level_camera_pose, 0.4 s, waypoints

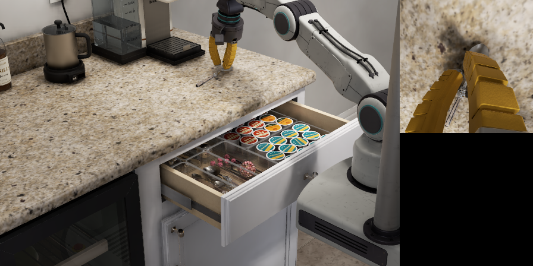R 48 726 1826, -11 98 17, 99 12 -2, 10. Camera 916, -1 46 89, 100 3 0
R512681707489598517599512498010

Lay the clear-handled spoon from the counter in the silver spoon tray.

R505679686499600501589501455029
